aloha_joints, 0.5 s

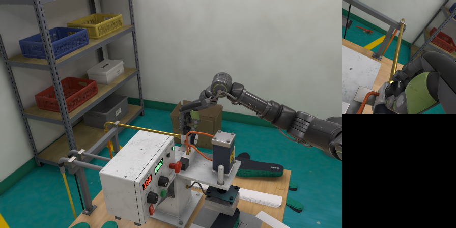R joints 147 118 69 87 55 80 -151, 344 -626 1027, 18 11 -98, 51 -86 0, 28, tips 16 29 113, 26 70 114, 5 76 114, -11 70 112, -28 70 99. Torso joints 786. Camera 725 299 1639, -29 -83 -48, -93 36 -6
[2.565, 2.051, 1.204, 1.514, 0.958, 1.403, -2.633, 0.34, 0.016, 0.029, 0.113, 0.026, 0.070, 0.114, 0.005, 0.076, 0.114, -0.011, 0.070, 0.112, -0.028, 0.070, 0.099, 0.786]

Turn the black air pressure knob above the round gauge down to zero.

[2.521, 1.882, 1.024, 1.567, 0.669, 1.661, -1.715, 0.52, 0.016, 0.020, 0.114, 0.025, 0.080, 0.114, 0.006, 0.080, 0.115, -0.011, 0.081, 0.112, -0.028, 0.081, 0.098, 0.786]
